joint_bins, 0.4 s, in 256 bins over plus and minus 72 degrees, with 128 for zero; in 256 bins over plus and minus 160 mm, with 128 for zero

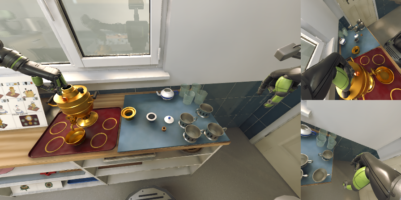R joints 125 93 -84 124 79 -105 52, 341 -441 303, -1 -1 -100, 88 -48 0, 38, tips 15 10 124, 15 84 125, 6 43 74, -10 40 66, -22 39 60. L joints 111 59 -98 67 130 -90 -67, 501 356 261, 0 1 -100, -19 98 1, 0, tips 22 -44 80, 17 -48 124, 6 -44 74, -10 -40 66, -22 -39 60. Torso joints 328. Base. Head -6 42. Camera 104 -9 543, 74 -7 -67, -10 -100 0

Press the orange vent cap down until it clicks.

128 128 128 128 128 128 128 101 128 128 128 128 128 128 128 128 128 128 128 128 128 128 128 124 129 128 130 127 131 126 0 128 128 128 128 128 128 128 128 128 128 128 128 128 128 128 128 128 128 128 128 128
